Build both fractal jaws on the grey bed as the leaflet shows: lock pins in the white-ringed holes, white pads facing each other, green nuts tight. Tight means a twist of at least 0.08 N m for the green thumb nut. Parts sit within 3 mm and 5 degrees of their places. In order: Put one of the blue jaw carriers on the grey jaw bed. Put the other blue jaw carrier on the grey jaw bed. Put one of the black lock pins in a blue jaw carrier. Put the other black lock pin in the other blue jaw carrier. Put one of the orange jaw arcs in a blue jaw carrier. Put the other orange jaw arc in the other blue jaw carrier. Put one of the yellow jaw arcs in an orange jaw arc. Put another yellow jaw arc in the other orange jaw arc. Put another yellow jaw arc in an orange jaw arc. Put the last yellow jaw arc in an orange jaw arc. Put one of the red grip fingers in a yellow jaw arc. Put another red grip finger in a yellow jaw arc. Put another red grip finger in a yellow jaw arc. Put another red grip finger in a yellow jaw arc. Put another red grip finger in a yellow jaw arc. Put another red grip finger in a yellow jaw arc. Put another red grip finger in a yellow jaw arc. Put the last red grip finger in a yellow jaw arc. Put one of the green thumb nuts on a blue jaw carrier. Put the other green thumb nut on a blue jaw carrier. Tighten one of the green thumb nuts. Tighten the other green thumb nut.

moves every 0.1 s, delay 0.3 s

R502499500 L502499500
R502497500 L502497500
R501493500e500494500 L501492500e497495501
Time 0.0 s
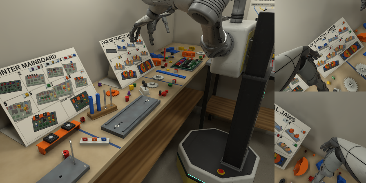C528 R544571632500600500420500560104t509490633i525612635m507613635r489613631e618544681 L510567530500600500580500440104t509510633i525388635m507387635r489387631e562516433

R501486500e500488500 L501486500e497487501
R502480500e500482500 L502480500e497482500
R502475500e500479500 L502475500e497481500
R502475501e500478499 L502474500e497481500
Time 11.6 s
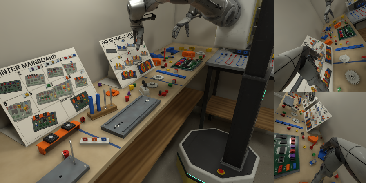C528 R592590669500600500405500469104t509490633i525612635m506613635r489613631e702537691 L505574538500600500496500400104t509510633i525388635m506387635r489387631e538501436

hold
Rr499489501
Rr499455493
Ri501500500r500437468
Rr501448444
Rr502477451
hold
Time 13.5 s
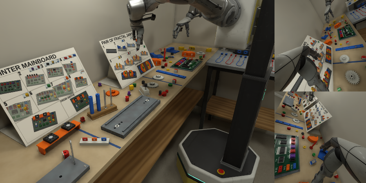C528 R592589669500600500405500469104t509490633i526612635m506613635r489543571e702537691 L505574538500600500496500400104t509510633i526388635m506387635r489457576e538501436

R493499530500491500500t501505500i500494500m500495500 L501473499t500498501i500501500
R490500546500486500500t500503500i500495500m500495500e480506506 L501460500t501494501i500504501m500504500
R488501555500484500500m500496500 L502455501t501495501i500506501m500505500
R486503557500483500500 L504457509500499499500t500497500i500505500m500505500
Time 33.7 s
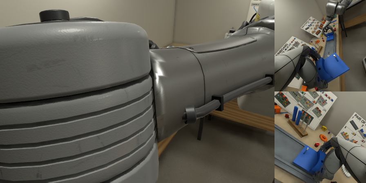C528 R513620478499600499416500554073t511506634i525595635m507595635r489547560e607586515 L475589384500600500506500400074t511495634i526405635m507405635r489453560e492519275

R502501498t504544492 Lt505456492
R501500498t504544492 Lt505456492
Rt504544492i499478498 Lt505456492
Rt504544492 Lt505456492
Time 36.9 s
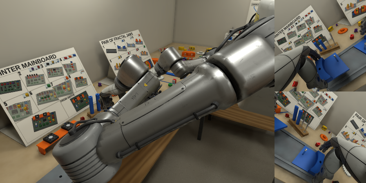C528 R513620477499600499416500555092t510497634i526605635m507605635r489544567e606588514 L480614425504600501584498446074t511495634i526405635m507405635r489453560e479573323

R506458503501483499500 L501505500t506456492
R507456504501478500500 L501502500t506456492
R507459503500476500500 L501501499t506456492
R506466503500479500500 L501500499t506456492
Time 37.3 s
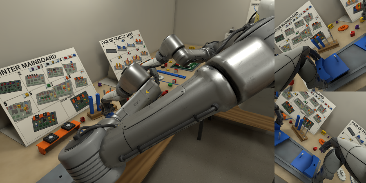C528 R514606477500600499411500545091t510498634i525604635m507605635r489544571e604581519 L480619425503600501585498448074t511495634i526405635m507405635r489453560e481577324

R505475502500485500500 Lt506456492
R503487501500492500500 Lt506456492
Lt506456492
Lt506456492
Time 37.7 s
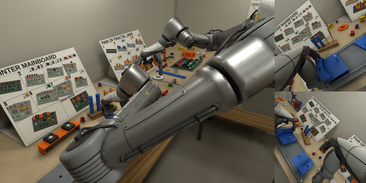C528 R516591479500600500401500516091t510498634i525604635m507605635r489544571e608567527 L481620425503600501585498448074t511495634i526405635m507405635r489453560e481577324

Lt506456492
Lt506456492
R501499499 Lt506456492
L501499500t506456492
Lt506456492
Lt506456492
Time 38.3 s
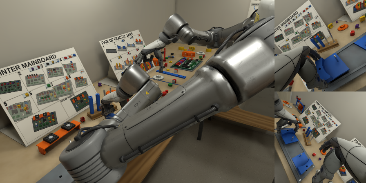C528 R517589479500600500401500512091t510498634i525604635m507605635r489544571e609564529 L481620425503600501585498448074t511495634i526405635m507405635r489453560e481577324

Lt506456492
Lt506456492
Lt506456492
L502500500501500500500t506456492
L503502500t506456492
L503503500501500500500t506456492
L502503500t506456492
Lt506456492
L501500499t506456492
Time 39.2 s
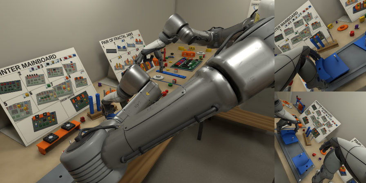C528 R517589479500600500401500512091t510498634i525604635m507605635r489544571e609564529 L481621426503600502585498448074t511495634i526405635m507405635r489453560e481578324

Lt506456492
Lt506456492
Lt506456492
Lt506456492
L501499499t506456492
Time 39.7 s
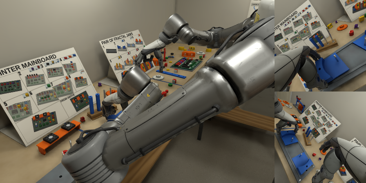C528 R517589479500600500401500512091t510498634i525604635m507605635r489544571e609564529 L481622426503600502585499448074t511495634i526405635m507405635r489453560e482579324

L501500499t506456492
L501501499t506456492
L501502499t506456492
L501502499t506456492
L501503499t506456492
L500504499t506456492
L500504499t506456492
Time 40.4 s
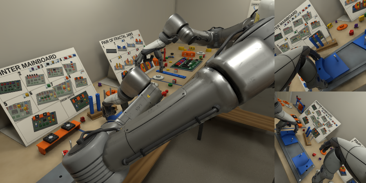C528 R517589479500600500401500512091t510498634i525604635m507605635r489544571e609564529 L481623426503600502585499448074t511495634i526405635m507405635r489453560e482579323

L501504499t506456492
Lt506455492
Lt506456492
Lt506456492
L501502499t506456492
L501500499t506456492
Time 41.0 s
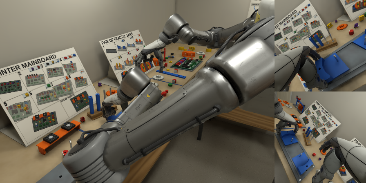C528 R517589479500600500401500512091t510498634i525604635m507605635r489544571e609564529 L481623426504600502585498448074t511495634i526405635m507405635r489453560e482579323

L501499499t506456492
L501498499t506456492
L501497499t506455492
Lt506455492
Lt506456492
Lt506456492
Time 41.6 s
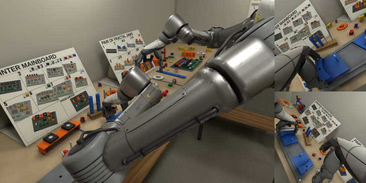C528 R517589479500600500401500512091t510498634i525604635m507605635r489544571e609564529 L481622426503600502585498448074t511495634i526405635m507405635r489453560e482579323

Lt506456492
Lt506455492
Lt506455492
L500498500t506456492
Lt506456492
L500499500t506456492
Lt506455492
L501500500t506455492
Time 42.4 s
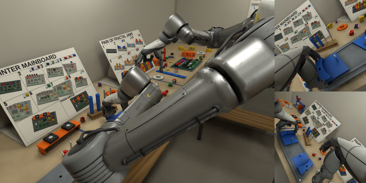C528 R517589479500600500401500512091t510498634i525604635m507605635r489544571e609564529 L481622426503600502585499448074t511495634i526405635m507405635r489453560e482579323

Lt506456492
L501501499t506456492
L501502499t506456492
L501503499t506455492
L501502500t506455492
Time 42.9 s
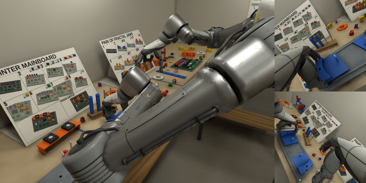C528 R517589479500600500401500512091t510498634i525604635m507605635r489544571e609564529 L481622426503600502585499448074t511495634i526405635m507405635r489453560e482579324

L500501500t506456492
L501500499t506456492
L501500499t506455492
Lt506455492
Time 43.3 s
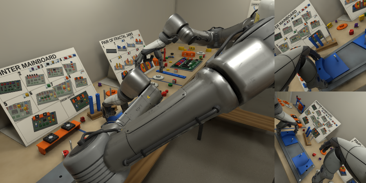C528 R517589479500600500401500512091t510498634i525604635m507605635r489544571e609564529 L481624426503600502585499448074t511495634i526405635m507405635r489453560e483580323

Lt506456492
Lt506456492
R504499503500498500500 Lt504470497i498514499m499515498
R514499513500491500500 Lt501493500i500503500m500504500
R526499523500485500500 Lt500501500i500499500m500499500
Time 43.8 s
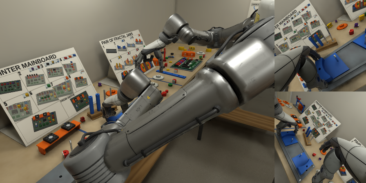C528 R517589479500600500401500512091t510498634i525604635m507605635r489544571e609564529 L481624426503600503585499448074t511495634i526405635m507405635r489453560e483580323

R534499530500481500500e560466513
R536499532499479500500 Li500499500m500499500
R536499533499478500500 Lt500499500i500499500m500499500
R534500531499479500500 L500499499t500502500i500496500m500497500
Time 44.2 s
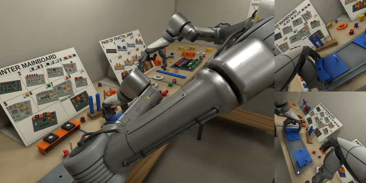C528 R523589486500600501400500497091t510498634i525604635m507605635r489544571e620559532 L481624426503600503585499448078t511497634i526404635m507403635r489453560e483580323

R527499525500484500500 L500497499t499507499i500493500m500493500r500502504
R518498517500489500500 L500493499t499508500i500491500m500491500r500501505
R509499508 L500488499t499504500i500495500m500495500r500501506
L500480498500501501500t500499501i500499500m500499500r500501506e492488501
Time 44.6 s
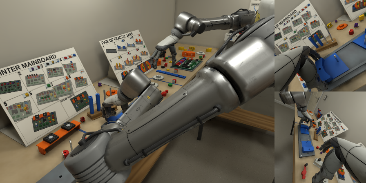C528 R538590499500600500406500467091t510498634i525604635m507605635r489544571e643541534 L481624426503600503585499448082t511498633i526400635m507401635r489454560e483580323

R501499499 L499469493500504501500i500502500m500502500r500501505
R501499499500500500500 L496463485500510500500i500502500r500501504
L492463471500520500500t500499500
L489467459499529501500
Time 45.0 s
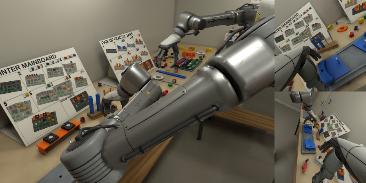C528 R541590502500600500408500461091t510498634i525604635m507605635r489544571e649535534 L481617426502600503585499447093t510503634i526394635m507394635r489456568e481577324

L487470451499534501500
L487472450499535500500
L487473450500535500500
L487474452500533500500
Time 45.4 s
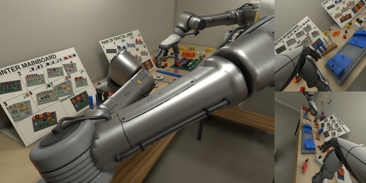C528 R541590502500600500408500461091t510498634i525604635m507605635r489544571e649535534 L478603413501600501564499423090t510502634i526396635m507396635r489456571e478561308

L488477459501528500500
L491482470501521500500
L495490485501511500500
hold
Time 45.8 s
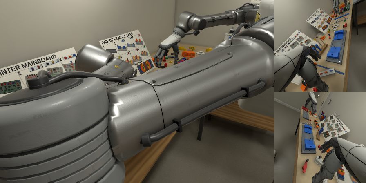C528 R541589502500600500408500461091t510498634i525604635m507605635r489544571e649535534 L472593393500600499520499402090t510502634i526396635m507396635r489456571e485532283

L500500499
hold
hold
L501499499
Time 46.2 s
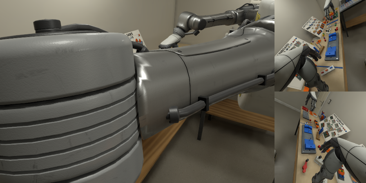C528 R541590502500600500408500461091t510498634i525604635m507605635r489544571e649535534 L470589388500600501506501400090t510502634i526396635m507396635r489456571e490520278

Rm500497500
Rt500498500i497503500m499477495
Rt499495500i494506500m499456479
Rt499493499i493506499m500451455
Ri494504499m501469453
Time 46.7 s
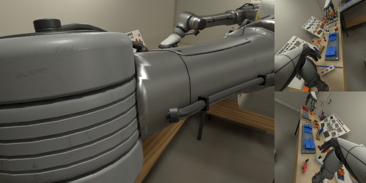C528 R541589502500600500408500461090t510498634i525605635m507602635r489544571e649535534 L470589387500600500506500400090t510502634i526396635m507396635r489456571e490520278

hold
hold
Rm500499497
Rt500502501i500499501
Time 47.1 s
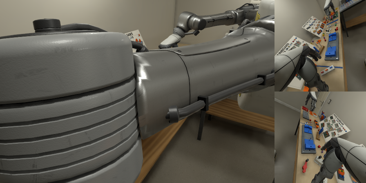C528 R541589502500600500408500461072t509491633i517610635m506548586r489544571e649535534 L470590387500600500506500400090t510502634i526396635m507396635r489456571e490520278

R495502500t501507501i500495501
R487506500t502510501i500492501
R482509501t502511500i500491500
R481509501t502510500i500490500
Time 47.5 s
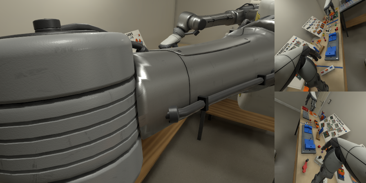C528 R541590502500600500408500461071t509491633i516610635m507547580r489544571e649535534 L470590387500600500506500400090t510502634i526396635m507396635r489456571e490520278

R482509501t502510500i500490500
R482509501t502510500i500490500
R482509501t502510500i500490500
R481509501t502510500i500490500
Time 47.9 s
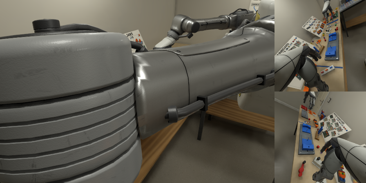C528 R533593503500600500408500461051t511505634i516597636m507547580r489544571e642541534 L470590387500600500506500400090t510502634i526396635m507396635r489456571e490520278

R481509501t502510500i500489500
R481509501t501508500i500489500
R482511501t501507500i500495500
R482514501t501505500i500495500
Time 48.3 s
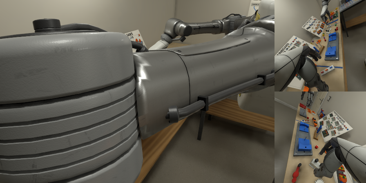C528 R525598503500600500408500461031t513518634i516584636m507547580r489544571e634548534 L470590387500600500506500400090t510502634i526396635m507396635r489456571e490520278

R484517501t500504499i501491498m500500499
R487519501t500498500i500499500m500501500
R493517500t500501500i499500500
R497514500t500510498i500492498m500500499r500500499
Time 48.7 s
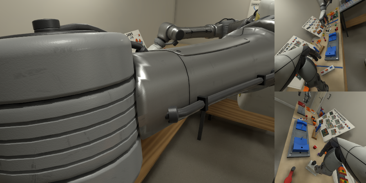C528 R517603504500600500408500461019t515526634i517576636m507547580r489544571e626553534 L470590387500600500506500400090t510502634i526396635m507396635r489456571e490520278

R500509500t500499500i499500500m500500499
R501506500t500498501m500500501r500500501
R501503500t499496501r500500501
R501503500m500500501
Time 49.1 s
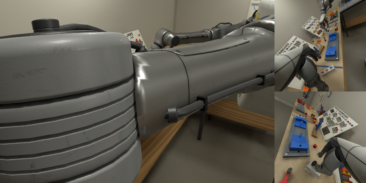C528 R514610504500600500408500461010t516531633i517569634m507547579r489544571e622558532 L470590387500600500506500400090t510502634i526396635m507396635r489456571e490520278

hold
R501500499
hold
hold
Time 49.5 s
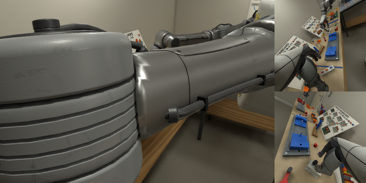C528 R514612504500600500408500461017t515527634i516574635m507547580r489544571e622560532 L470590387500600500506500400090t510502634i526396635m507396635r489456571e490520278

R501506499
R501513499
R501516499
R501513499t500501500i500498500
R501508499t501504500i501495500
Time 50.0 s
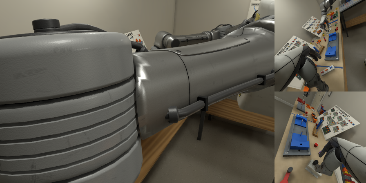C528 R513614504500600500408500461017t515528634i516574635m507547580r489544571e622560531 L470590387500600500506500400090t510502634i526396635m507396635r489456571e490520278

R501503500
Rt500504500i500495500
R501500500t501503500i500495500
Rt500503500i500495500
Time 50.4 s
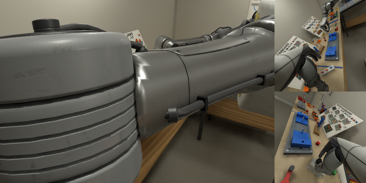C528 R513619504500600500408500461013t515530634i517571635m507547580r489544571e622564530 L470590387500600500506500400090t510502634i526396635m507396635r489456571e490520278

Rt500503500i500495500
Rt500503500
Rt500502500i501497499
Rt500506498i501493497m500500498r500500498
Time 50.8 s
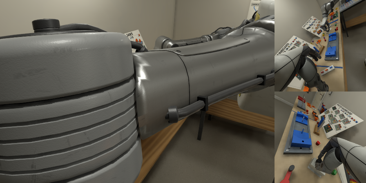C528 R513619504500600500408500461007t516533634i517565636m507547580r489544571e623564530 L470590387500600500506500400090t510502634i526396635m507396635r489456571e490520278

R501499500t501509497i502490496m500500496r500500497
R501496500t500510497i501491497r500500497
R501492499t501510497m500500497r500500497
R501486499t501510498m500500497r500500497
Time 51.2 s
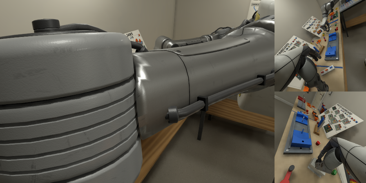C528 R513619504500600500408500461005t516534634i517563635m507547579r489544570e623564530 L470590387500600500506500400090t510502634i526396635m507396635r489456571e490520278

R501480499t501510497m500500497r500500497
R500473500t501509497i502491497m500500497r500501497
R501468500t501509497m500500497r500501497
R504461502
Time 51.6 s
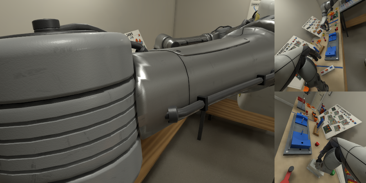C528 R514615504500600500408500461005t516535634i517563635m507548575r489544566e623562531 L470590387500600500506500400090t510502634i526396635m507396635r489456571e490520278

R509456506t501509498m500500497r500501497
R517453512
R524454517t501509498m500500497r500501498
R524462517
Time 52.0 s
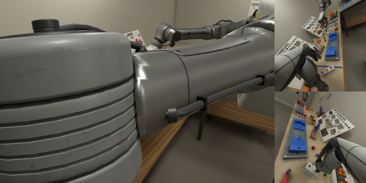C528 R514601505500600500408500461005t516535634i518563635m507548572r489545563e623555533 L470590387500600500506500400090t510502634i526396635m507396635r489456571e490520278

R519471513
R510484507
R504494503
hold
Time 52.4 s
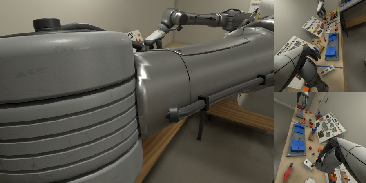C528 R522586510499600501408500461005t516535634i518563635m507548569r489546560e631542536 L470589387500600500506500400090t510502634i526396635m507396635r489456571e490520278

hold
hold
Lt500501500i499499500m499506499
Lt499503500i495496500m498529492
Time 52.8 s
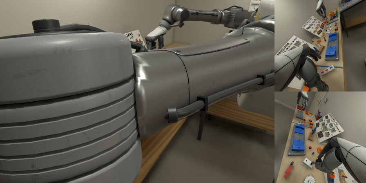C528 R524582512500600500408500461005t516535634i518563635m507548568r489546560e634539536 L470590387500600500506500400090t510502634i526396635m507396635r489456571e490520278

Lt499506500i492494500m499551468
Lt499506499i493494499m501546452
Lt499504499i495497499m502524461
hold
Li499500500m500502493
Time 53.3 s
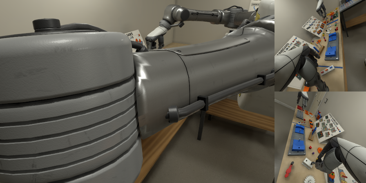C528 R524582512500600500408500461005t516535634i518563635m507548568r489546560e634539536 L470590387500600500506500400076t509507634i519390635m505440613r489456571e490520278

Lm500500495
R502499502 L502500503t500496501i500501501
R510499514 L508502520500499500500t501493501i500505501e486513516
R518499527 L514504539500497500500t502490501i500508501
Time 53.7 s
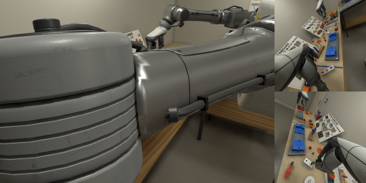C528 R524582512500600500408500461005t516535634i518563635m507548568r489546560e634539536 L470590387500600500506500400073t509510633i516388634m507454583r489456571e490520278

R524500537 L517504552500496500500t502489500i500509501
R527500542 L518505555500495500500t502491500i500510500
R528499542 L519505555500495501500t501491500i500510500
R527499541 L519505555501496501500t502491500i500510500
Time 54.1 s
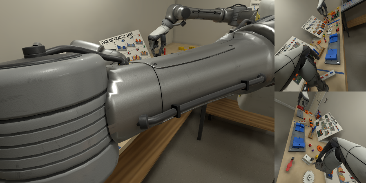C528 R529582520500600500408500461005t516535634i518563635m507548568r489546560e638537536 L474591398501600500509500400061t510501634i516395635m507453580r489456571e485526283

R527499541e513489497 L519505555501496501500t502490500i500510500
R526499540e511490498 L519505554501496501500t502491500i500510500
R521499532 L518505554500496501500t502491500i500511500
R516499522 L518505554500495500500t501492500i500511500
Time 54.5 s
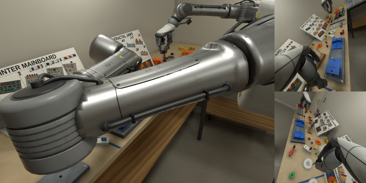C528 R540582538499600500408499461005t516535634i518563635m507548568r489546560e648531534 L481593421501600500515500401042t512489634i516408636m507453580r489456571e474542305

R509498511t502510498i500492498m500501499r500501500 L518506555501495500500t501493500i500505500e499518563
R503498503 L518506554501496501500t501493500i500505500
L518505553501496501500t499500499i500505499
Rt502509497i501490497 L518505553501496500500t500496499i501511498m500500497r500500498
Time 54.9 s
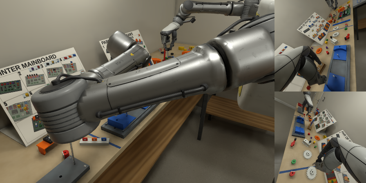C528 R548582550499600500408499461005t516535634i518563635m507548568r489546560e652528533 L489596445501600499522499402025t514478634i516422636m507453580r489456571e470552331

L518505554501495500500t500499500i500502500m499500500r500500501
L518505554501495501500i499500500m500500501r500500501
L518505554501496501500t500495499i500503499m500500499r500500499e520503557
L518506554501496501500t500499500i499498500m500500501r501500500e523501555
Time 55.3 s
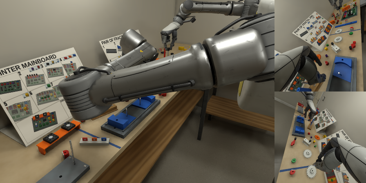C528 R548582551500600500408500461005t516536634i517564636m507549567r489547560e652528533 L496598468501600499527499404016t515474633i517430634m507453578r489456570e472558356

L517505554501496501500i500497501r500500501e527500554
L517505553502496500500r500500501e530500551
L516507549502496500500
L514511542501496501500
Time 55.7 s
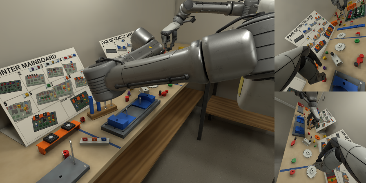C528 R548582551500600500408500461005t516535634i517564636m507549567r489547560e652528533 L503601491500600498533498406014t515471634i516428635m507453579r489456571e480559380

L509514529501497501500
L505515516
L501514506
L500511501
